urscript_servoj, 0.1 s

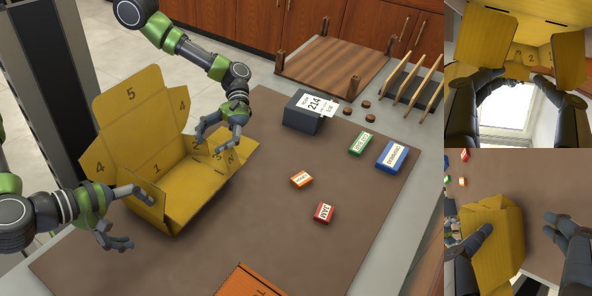R joints 9 12 66 76 -92 60, 558 -103 120, 22 59 -78, 17 -81 -56, 77, tips 0 -48 145, 12 46 147, -12 46 146. L joints 30 -3 69 84 -64 155, 459 181 102, 17 -95 -25, 97 21 -11, 44, tips 0 33 146, 12 -27 146, -12 -31 146. Torso joints 758. Base. Camera 995 -258 733, -54 49 -68, 67 74 0
servoj([0.1599, 0.2150, 1.1495, 1.3201, -1.6128, 1.0530]) # right
rq_move(100) # right
set_thumb([0.000, -0.048, 0.145]) # right
set_index([0.012, 0.046, 0.147]) # right
set_middle([-0.012, 0.046, 0.146]) # right
servoj([0.5283, -0.0555, 1.1977, 1.4680, -1.1229, 2.7042]) # left
rq_move(165) # left
set_thumb([0.000, 0.033, 0.146]) # left
set_index([0.012, -0.027, 0.146]) # left
set_middle([-0.012, -0.031, 0.146]) # left
set_torso([0.758])
set_base([0.000, 0.000, 0.0000])

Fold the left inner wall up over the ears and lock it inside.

servoj([0.1591, 0.2158, 1.1496, 1.3191, -1.6120, 1.0542]) # right
rq_move(101) # right
set_thumb([0.000, -0.047, 0.146]) # right
servoj([0.5232, -0.0511, 1.1706, 1.4828, -1.1197, 2.6785]) # left
rq_move(186) # left
set_thumb([0.000, 0.022, 0.143]) # left
set_index([0.012, -0.022, 0.145]) # left
set_middle([-0.012, -0.024, 0.146]) # left
